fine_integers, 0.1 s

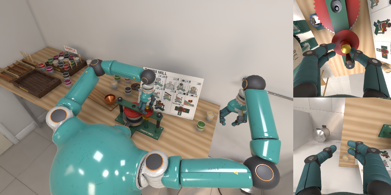R 400 -450 312, 0 0 -100, -15 99 0, 27, tips 0 -23 146, 12 21 146, -12 22 147. L 369 -35 214, 0 -1 -100, 96 -30 0, 34, tips 0 27 145, 12 -24 146, -12 -24 146. Base. Camera -187 -289 926, 64 30 -71, 45 -89 3
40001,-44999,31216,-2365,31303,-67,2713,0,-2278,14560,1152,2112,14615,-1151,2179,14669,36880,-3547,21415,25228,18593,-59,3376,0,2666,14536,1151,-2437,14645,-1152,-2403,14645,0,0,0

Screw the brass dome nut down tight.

39943,-45001,31231,-2364,31299,-67,2724,0,-2317,14551,1151,2127,14617,-1152,2170,14674,37607,-4150,21415,24219,19887,-53,2723,0,2002,14369,1152,-2461,14636,-1151,-2415,14640,-14,25,5
